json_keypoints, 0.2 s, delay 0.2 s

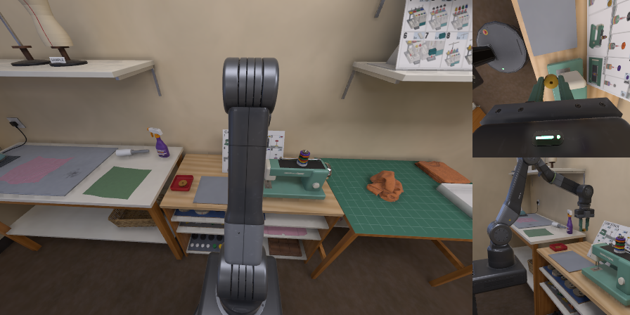R 553 -60 282, 0 1 -100, 100 -10 0, 28. Base. Camera -82 6 776, 79 5 -62, 7 -100 0
{"arm": {"points": [553.7, -60.6, 402.2, 529.4, -57.5, 282.3, 577.0, -62.2, 282.1]}, "base": [0.0, 0.0, 0.000]}

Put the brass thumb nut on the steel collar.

{"arm": {"points": [570.8, -133.0, 421.2, 561.2, -135.0, 301.2, 580.7, -131.0, 301.2]}}
